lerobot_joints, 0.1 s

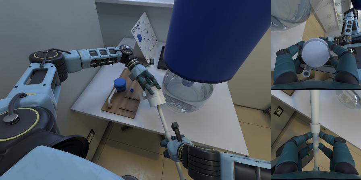R joints 85 26 -111 131 -139 67 -24, 342 26 791, 36 32 -87, 77 -63 8, 8, tips 17 -13 129, 19 11 130, -19 11 130, -19 -12 130. L joints 75 61 -88 82 -28 79 -121, 460 188 904, -23 -89 -40, -46 -26 85, 51, tips 19 33 130, 19 -35 131, -19 -38 131, -19 37 131. Torso joints 613. Base. Head 35 48. Camera 118 46 1311, 55 38 -74, 57 -82 0
{"right_j1.pos": 84.6, "right_j2.pos": 26.2, "right_j3.pos": -110.9, "right_j4.pos": 131.2, "right_j5.pos": -138.7, "right_j6.pos": 66.5, "right_j7.pos": -23.9, "right_grip.pos": 7, "right_thumb_x.pos": 17.5, "right_thumb_y.pos": -12.6, "right_thumb_z.pos": 129.2, "right_index_x.pos": 18.6, "right_index_y.pos": 11.1, "right_index_z.pos": 129.6, "right_middle_x.pos": -18.6, "right_middle_y.pos": 11.3, "right_middle_z.pos": 130.2, "right_ring_x.pos": -18.6, "right_ring_y.pos": -12.4, "right_ring_z.pos": 130.2, "left_j1.pos": 75.0, "left_j2.pos": 61.2, "left_j3.pos": -88.3, "left_j4.pos": 81.8, "left_j5.pos": -27.7, "left_j6.pos": 79.2, "left_j7.pos": -121.3, "left_grip.pos": 46, "left_thumb_x.pos": 19.5, "left_thumb_y.pos": 32.8, "left_thumb_z.pos": 130.0, "left_index_x.pos": 18.6, "left_index_y.pos": -34.8, "left_index_z.pos": 130.9, "left_middle_x.pos": -18.6, "left_middle_y.pos": -38.4, "left_middle_z.pos": 130.8, "left_ring_x.pos": -18.6, "left_ring_y.pos": 37.0, "left_ring_z.pos": 130.8, "t1.pos": 612.7, "forward.pos": 0.0, "left.pos": 0.0, "turn_left.pos": 0.0, "pan.pos": 35.0, "tilt.pos": 47.9}

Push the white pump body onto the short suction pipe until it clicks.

{"right_j1.pos": 84.8, "right_j2.pos": 25.8, "right_j3.pos": -110.3, "right_j4.pos": 130.8, "right_j5.pos": -138.3, "right_j6.pos": 66.5, "right_j7.pos": -24.0, "right_grip.pos": 0, "right_thumb_x.pos": 17.4, "right_thumb_y.pos": 16.5, "right_thumb_z.pos": 111.2, "right_index_x.pos": 19.6, "right_index_y.pos": -29.7, "right_index_z.pos": 95.6, "right_middle_x.pos": -17.6, "right_middle_y.pos": -29.9, "right_middle_z.pos": 96.2, "right_ring_x.pos": -17.6, "right_ring_y.pos": 29.5, "right_ring_z.pos": 96.2, "left_j1.pos": 75.1, "left_j2.pos": 60.7, "left_j3.pos": -87.9, "left_j4.pos": 80.3, "left_j5.pos": -27.2, "left_j6.pos": 80.3, "left_j7.pos": -121.3, "left_grip.pos": 33, "left_thumb_x.pos": 18.6, "left_thumb_y.pos": 0.9, "left_thumb_z.pos": 119.0, "left_index_x.pos": 18.6, "left_index_y.pos": 15.1, "left_index_z.pos": 106.6, "left_middle_x.pos": -18.6, "left_middle_y.pos": 14.7, "left_middle_z.pos": 107.0, "left_ring_x.pos": -18.6, "left_ring_y.pos": -15.2, "left_ring_z.pos": 107.0, "t1.pos": 612.7, "forward.pos": 0.0, "left.pos": 0.0, "turn_left.pos": 0.0, "pan.pos": 34.9, "tilt.pos": 48.0}
